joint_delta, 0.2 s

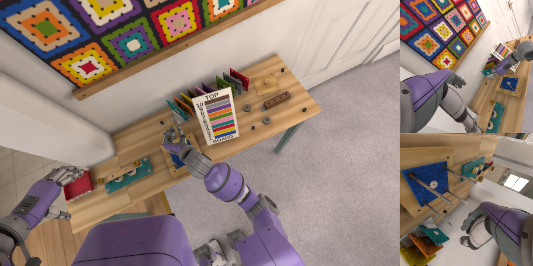R joints 43 13 -21 120 10 -63 -82, 586 -98 167, 91 -31 -27, 23 93 -28, 12, tips 14 33 124, 23 60 126, 6 60 125, -10 40 66. L joints 107 60 -34 123 -92 93 -159, 441 198 406, 17 0 -98, -81 58 -14, 96, tips 15 12 123, 21 -106 124, 4 -106 125, -13 -107 122. Torso joints 426. Base. Camera 229 -174 926, 37 -1 -93, -42 -89 -16

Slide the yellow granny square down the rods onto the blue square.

R508485498486443509605500t500500500m500500500r500500500 B500500500
